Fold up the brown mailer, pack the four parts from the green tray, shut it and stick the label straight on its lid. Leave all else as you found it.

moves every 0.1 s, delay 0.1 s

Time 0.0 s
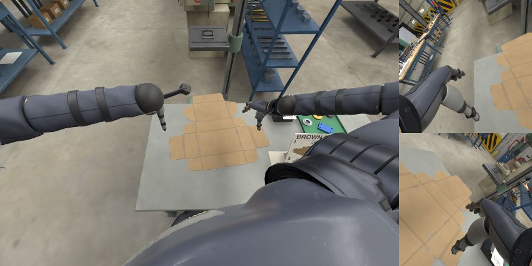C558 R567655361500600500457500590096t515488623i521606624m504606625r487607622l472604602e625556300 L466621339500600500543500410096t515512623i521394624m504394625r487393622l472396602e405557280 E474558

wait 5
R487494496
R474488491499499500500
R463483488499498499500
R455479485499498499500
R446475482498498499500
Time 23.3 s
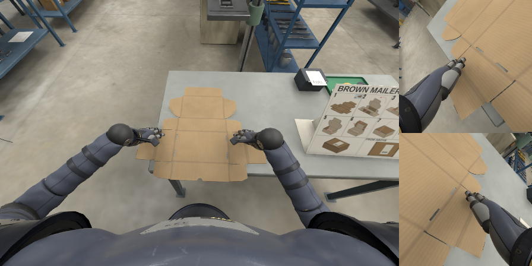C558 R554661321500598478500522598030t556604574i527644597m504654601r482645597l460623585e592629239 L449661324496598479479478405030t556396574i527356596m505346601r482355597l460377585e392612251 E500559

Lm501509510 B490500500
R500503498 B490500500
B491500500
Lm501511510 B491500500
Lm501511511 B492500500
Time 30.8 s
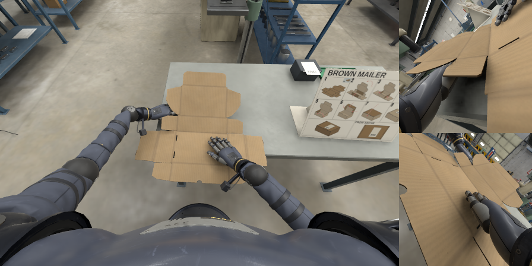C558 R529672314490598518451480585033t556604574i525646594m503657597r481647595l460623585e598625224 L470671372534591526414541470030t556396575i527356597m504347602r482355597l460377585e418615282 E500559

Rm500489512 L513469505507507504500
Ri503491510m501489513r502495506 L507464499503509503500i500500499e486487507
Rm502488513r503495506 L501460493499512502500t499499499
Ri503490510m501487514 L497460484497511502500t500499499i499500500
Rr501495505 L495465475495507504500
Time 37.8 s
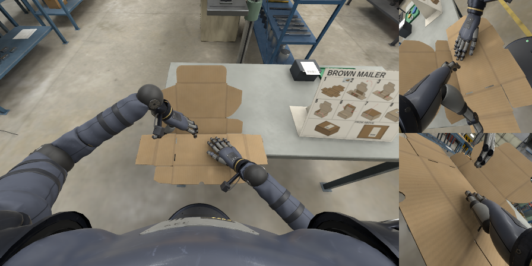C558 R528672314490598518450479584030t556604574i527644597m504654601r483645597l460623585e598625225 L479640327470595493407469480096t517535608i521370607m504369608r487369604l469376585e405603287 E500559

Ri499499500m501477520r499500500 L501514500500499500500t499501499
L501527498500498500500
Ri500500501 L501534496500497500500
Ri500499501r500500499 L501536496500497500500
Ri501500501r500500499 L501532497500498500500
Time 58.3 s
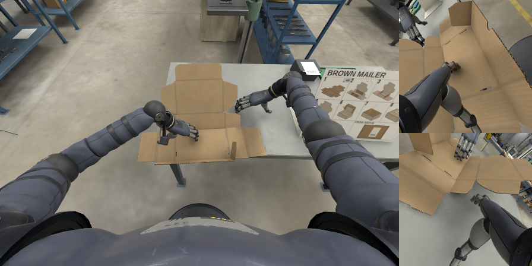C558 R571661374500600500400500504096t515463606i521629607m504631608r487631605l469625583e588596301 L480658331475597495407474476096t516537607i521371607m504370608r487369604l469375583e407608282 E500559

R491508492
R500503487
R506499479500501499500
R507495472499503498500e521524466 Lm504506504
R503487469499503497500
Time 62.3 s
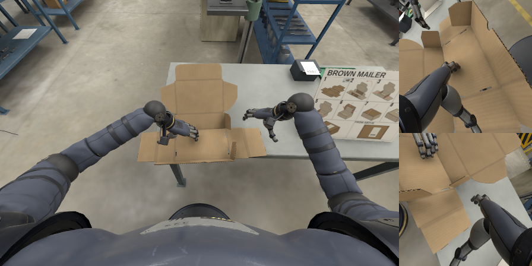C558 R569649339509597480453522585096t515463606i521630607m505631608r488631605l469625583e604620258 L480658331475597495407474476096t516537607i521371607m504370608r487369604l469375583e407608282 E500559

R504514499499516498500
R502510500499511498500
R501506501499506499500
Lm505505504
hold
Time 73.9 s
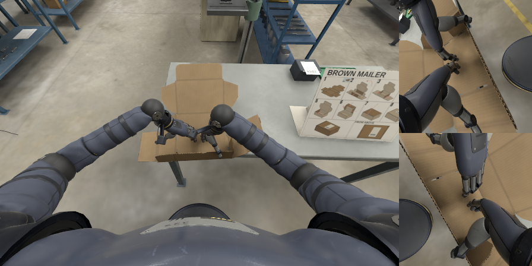C558 R517654322521590462455543578096t515482620i521612621m504609622r488613619l472610599e583619280 L477653327476597494406475478096t516537607i521371607m507382614r487369604l469375583e402606280 E500559

Rm501509500 L476477472502501485500m498489494
Rt500502501m501510500 L472477466503502482500m498491495
Rm501510499 L471481462503503482500
Rm502511499 L473488460503503484500
Rm502512498 L474500458502504489500
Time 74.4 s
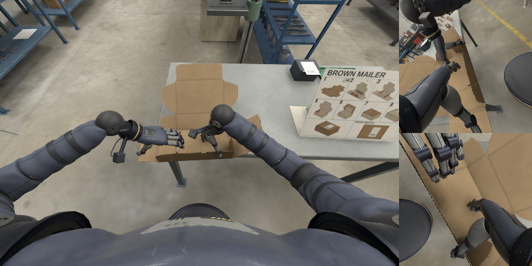C558 R517653322521590463455543578096t515482620i521612621m504609623r488613619l472610599e584619280 L464642309506600501402506481096t516537607i521371607m504370608r487369604l469375583e378593255 E500559

Rm502512497 L474511458501504493500
Rm502513497 L476521461500503497500
L478526467499501501500
Rm502513497 L482526474499500503500
Rm502514496 L488523482499499504500
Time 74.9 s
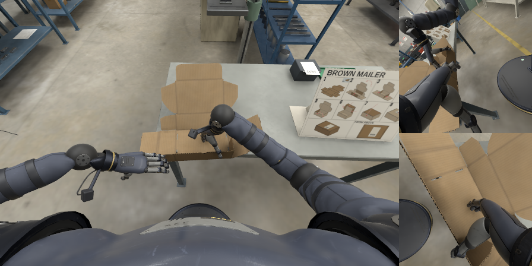C558 R517653322521590463455543579096t515482620i521612621m504610623r488613619l472610599e583619280 L452652289510599501402510485096t516537607i521371607m504370608r487369604l469375583e368575241 E500559

Rt500501500 L496520495499499503500
Rm501515496 L499516508499499503500
L493507515499498505500
Rm501515496 L485497518499497507500
Rm501516496 L484493522498496508500
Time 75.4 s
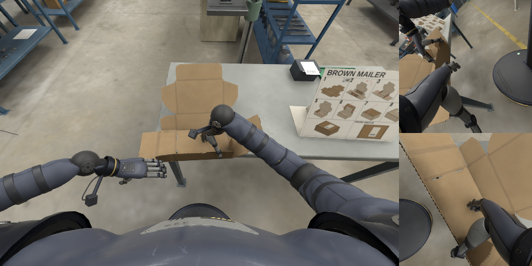C558 R517654322522590463456543579096t515482620i521612621m504610622r488613619l472610599e583619280 L448658291501600500402501482096t516537607i521371607m504370608r487369604l469375583e369578241 E500559

L489493525498496508500
L495494528498496508500
Rm502517495 L500494532498496508500
Rt500499500 L507494535498498507500
L514494536498500506500
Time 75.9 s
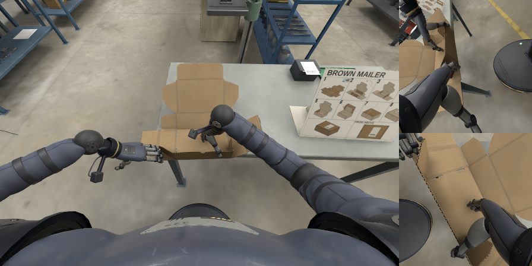C558 R517654322521590463455543579096t515482620i521612621m504612622r488613619l472610599e584619280 L445654307487599496404486476096t516537607i521371607m504370608r487369604l469375583e374588250 E500559

L517496533499502506500
Rm502515496 L517497528499504506500
L519498524499505507500
L522498521499507507500m499499499
L524497517499509506500m499498499
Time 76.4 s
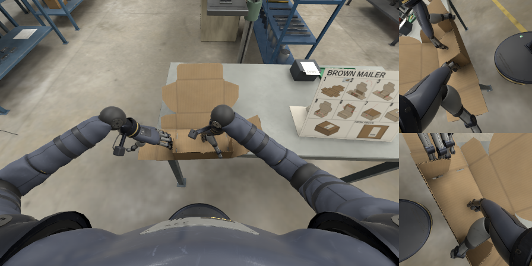C558 R517654322521590463456543579096t515481620i521612621m504613622r488613619l472610599e584619280 L454652320476597495405475482096t516537607i521371607m504371609r487369604l469375583e385599264 E500559

Rt499501500 L524497513499510506500
L523498509499511507500
L522498505500511506500i500499499
L520499499500508504500
L516500494500504503500m500501500
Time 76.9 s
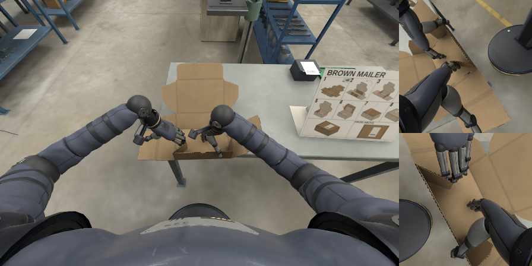C558 R517654322521590463455543579096t515482620i521612621m504612622r488613619l472610599e583619280 L467650324464593500407464502096t516537607i521371608m504369608r487369604l469375583e400604281 E500559

L512501491i501498498
L509501490
L505501491
Rm501515497 L503501494
hold
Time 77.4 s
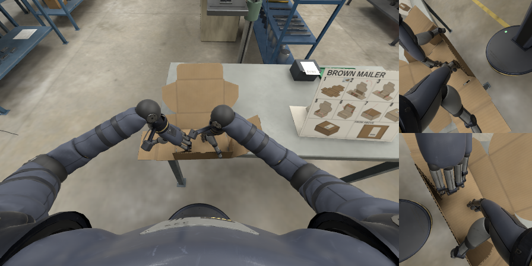C558 R517654322521590463456543579096t515482620i521612621m504613622r488613619l472610599e584620280 L471650319462593501407462503096t516537607i521370606m504370608r487369604l469375583e402606281 E500559

L499501502i500499500
L495501510
Rt499500500 L488499516500499499500i500500501
L475494515500494496500
L466488508500489493500i501501501
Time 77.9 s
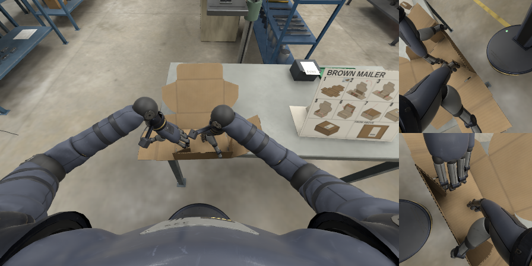C558 R517653322521591463455542579096t515482620i521612621m504612622r488613619l472610599e583619280 L466649323465594500406465499096t516537607i521369607m504370608r487369604l469375583e398604279 E500559

Rm501516496 L468481499500487492500
L474479498500489492500i500501500
L479488519501492490500
Rm502515495 L480500542501494489500
Rm502515495 L474509556501495488500
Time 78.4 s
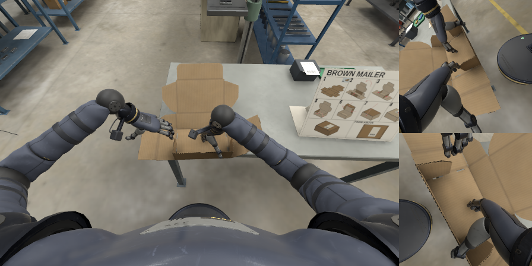C558 R517653322521591463455542579096t515482620i521612621m504613622r488613619l472610599e584620280 L452642331482598496403482481096t516537607i521370607m504370608r487369604l469375583e387598272 E500559

L468513560502496487500
L466515558502497488500
L469517554502498490500
L479521547502501494500
L490526538501503498500
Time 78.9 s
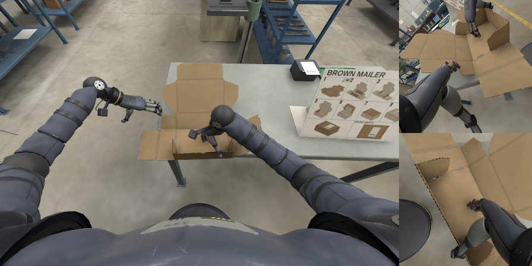C558 R517653322521591463456542579096t515481619i521612621m504613622r488613619l472610599e584620280 L437650360503600499403503477096t516537607i521370607m504370608r487369604l469375583e397599283 E500559

L499529527501507502500
L504528517501508504500
Rm501515495 L504518508501505503500
Rt499501500
hold
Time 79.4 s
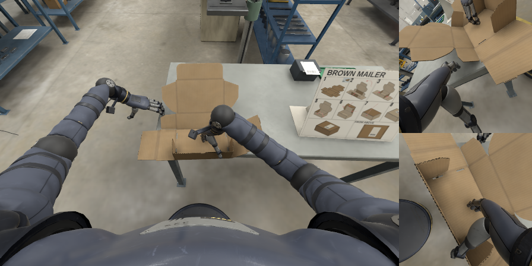C558 R517654322521591463455542579096t515481619i521612621m504613621r488613619l472610599e583620280 L437660368500600500401500486096t516537607i521370607m504370608r487369604l469375583e407600292 E500559

hold
Rm502514496
hold
L499502502
Rm502514497
hold
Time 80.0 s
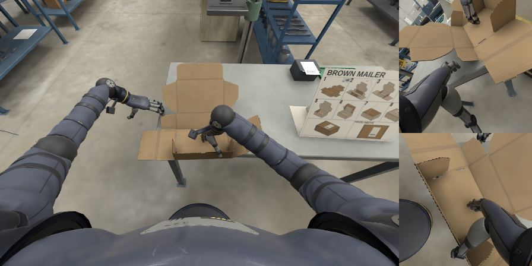C558 R517654322521590463456543579096t515481619i521612621m504613621r488613619l472610599e584620280 L437660368500600500401500486096t516537607i521370607m504370608r487369604l469375583e407600292 E500559

Rt499500501 L500501502
hold
Rt499501501
Rt499503501m501514497 L505504500500501500500
L513507499
Rt500504501 L512508495
L503505490
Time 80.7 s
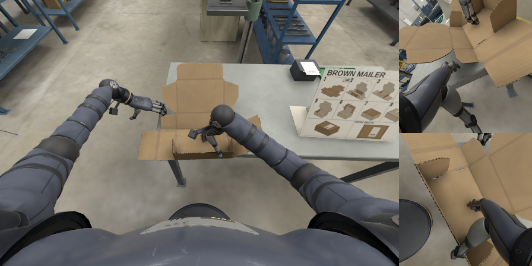C558 R517653322521590463455543579096t515481619i521612621m504613622r488613619l472610599e583619280 L441662367500600500401500487096t516537607i521370607m504370608r487369604l469375583e408601291 E500559

L496501482500499501500
Rt499503501 L494498474499498502500e474502474
L498492470499497503500
L503483471499497503500
L509479473499497504500i501500500
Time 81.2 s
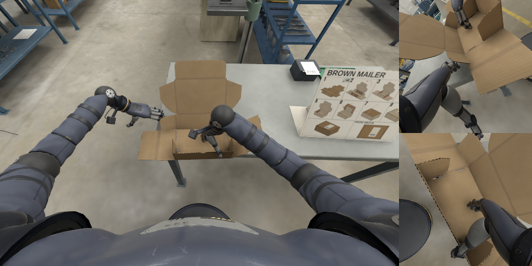C558 R517653322521591463455543579096t515482620i521612621m504613622r488613619l472610599e584619280 L440658353495600500402495482096t516537607i520371607m504370608r487369604l469375583e395602278 E500559

Rt500502500 L513479476499497504500
L518482479498497503500
L521485482498497503500i501499500
L525488484498496504500
Rt499500500m502514496 L528491485498494505500
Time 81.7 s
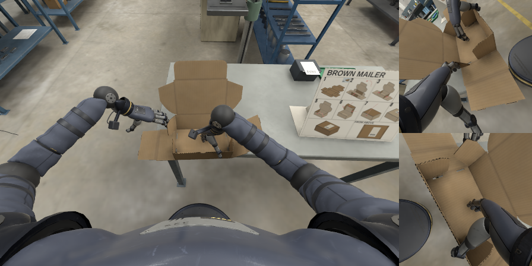C558 R517653322521591463455542579096t515483620i521612621m504613622r488613619l472610599e584620280 L450648340488599497404487475096t516537607i521370607m504370608r487369604l469375583e390600273 E500559

L530495486498492505500i501499499
Rt499499500 L532498487498489505500m501499500
L533502489498488505500
L532505492497488506500i500501500
L529507496497488505500m501499499
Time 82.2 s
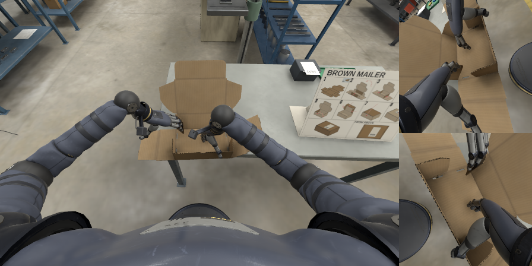C558 R517653322521591463455542579096t515482620i521612621m504613622r488613619l472610599e584620280 L467647333479597490413476457096t516537607i522370607m504370608r487370605l469375583e397605278 E500559

L525508500498489504500
L520509503498491504500
L515509505497492504500
L510509506498495502500
L506509506r501499499
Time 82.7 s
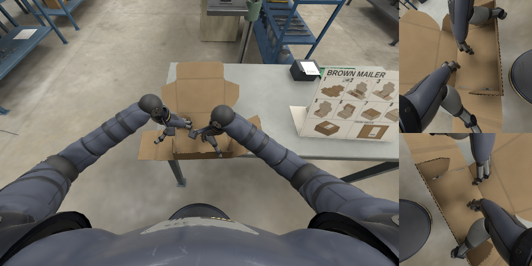C558 R517654322521591463455542579096t515482619i521612621m504613622r488613619l472610599e583619280 L477651333475595482423469445096t516537607i522371607m504369608r487370605l469375583e408609283 E500559

L503506505
Rt500500501 L500503504500500500500
L495497500500501499500
L488491495501504498500
L474483496502511496500r499499500
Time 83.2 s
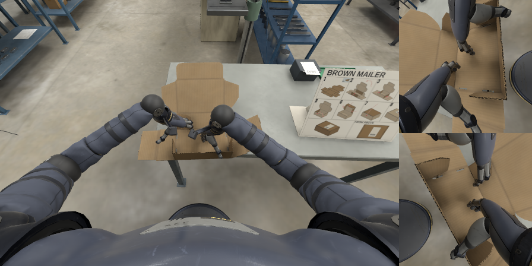C558 R517653322521590463455543579096t515479619i521612621m504613622r488613619l472610599e583619280 L477651333475595483422470446096t516537607i522371607m504369608r488369604l469375583e408609282 E500559

Rt500503501 L458476502504518493500
Rt500504501 L454471510504519491500r499500500
L459470515502516492500
Rt500503500 L476477515497510489500
L497489511491503482500
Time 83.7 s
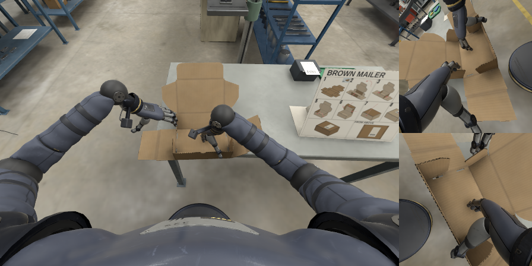C558 R517653322521590463456543579096t515482620i521612621m504613622r488613619l472610599e584619280 L457636337488599493405487471096t516537607i522371607m505369608r487369604l469375583e390598276 E500559

Rm501513497 L511496509485498476500
L516500509481497473500
L518502509479497471500
Rt499500500 L518502509479497471500
L517502509482497474500
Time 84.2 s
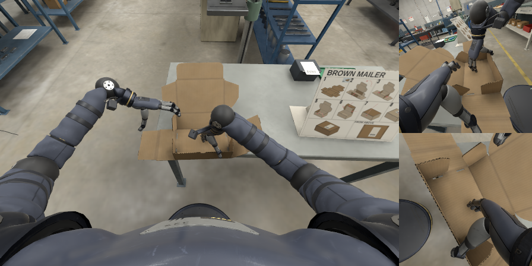C558 R517653322521591463455542579096t516483620i521612621m504613622r488613619l472610599e584620280 L467634340538584462410524465096t516537607i522371607m505369608r487369604l469375583e400606279 E500559

L515503507485498478500
Rt499500500 L512503505488498483500
L508502505491498488500
Rt499499500 L505502504495499493500
L502501502498500497500
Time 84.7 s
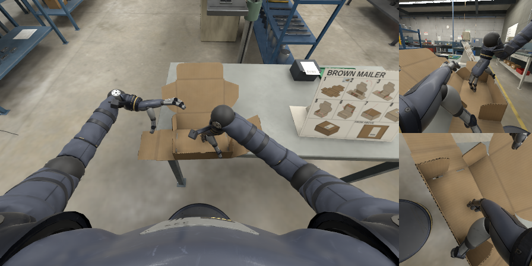C558 R517654322521591463455542579096t515482619i521612621m504613622r488613619l472610599e584620280 L474634342561561449421542455096t516537607i522371607m505369608r487369604l469375583e410611282 E500559

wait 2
Lm499500501
Lt504496503i500498500
Lt529475512i504494497m500495501r499499500
Lt555440508i508491494m501485498r497496499l496500500
Rt499501501 Lt555408488i510487488m502481495r493489495l492500500
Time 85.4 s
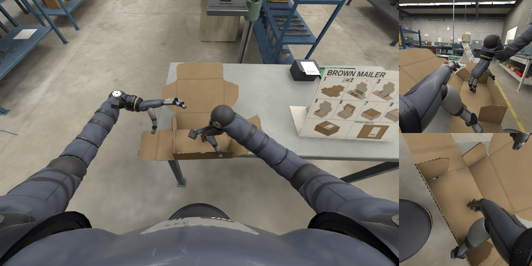C558 R517653322521591463455542579096t515481619i521612621m504613622r488613619l472610599e584620280 L474634342561560449421542455096t534523615i524366605m504365608r487368604l469375583e410611282 E500559

Lt528406471i509490490m501481490r492488493l488500499
Rm502514497 Lt500432471i505494493r493489492l487501498
Lt491468485l490501499
Lt492487494
Rt500503501 Lt495495498
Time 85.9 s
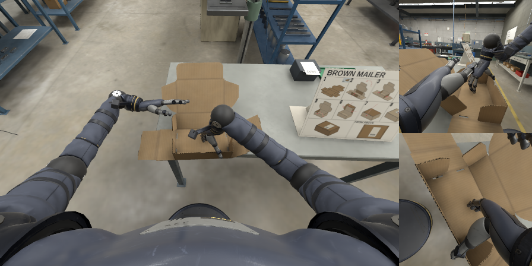C558 R517653322521590463455543579096t515480619i521612621m504613622r488613619l472610599e583619280 L474634342561560449421542455052t572416588i534354593m505344599r477352594l453377583e410611282 E500559

L500506502501500500500t497497499
Rt500504500 L500514501504501501500
L500519501505501501500
L499520501506501501500
L499523499505500501500
